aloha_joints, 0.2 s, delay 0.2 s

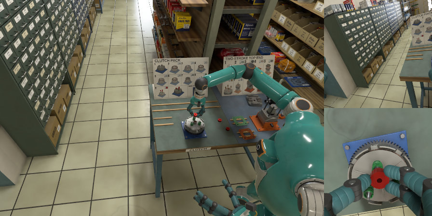R joints 99 59 -84 85 102 -84 -154, 528 -215 125, -1 0 -100, -94 -34 1, 15, tips 0 -17 145, 12 15 146, -12 16 146. L joints -6 52 53 137 -76 53 -124, 360 334 338, 81 -58 -7, -56 -75 -36, 126, tips 0 75 145, 12 -74 147, -12 -74 147. Torso joints 477. Base. Camera 445 679 1011, 23 -68 -70, -93 -36 4
[-0.109, 0.907, 0.931, 2.399, -1.333, 0.929, -2.161, 1.00, 0.000, 0.075, 0.145, 0.012, -0.074, 0.147, -0.012, -0.074, 0.147, 1.734, 1.032, -1.469, 1.484, 1.776, -1.466, -2.688, 0.12, 0.000, -0.017, 0.145, 0.012, 0.015, 0.146, -0.012, 0.016, 0.146, 0.477, 0.000, 0.000, 0.000]

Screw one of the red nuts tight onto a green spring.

[-0.109, 0.907, 0.931, 2.399, -1.332, 0.929, -2.162, 1.00, 0.000, 0.075, 0.145, 0.012, -0.074, 0.147, -0.012, -0.074, 0.147, 1.730, 1.030, -1.474, 1.499, 1.751, -1.451, -2.670, 0.00, 0.000, -0.010, 0.143, 0.012, 0.010, 0.144, -0.012, 0.010, 0.144, 0.477, 0.000, 0.000, 0.000]
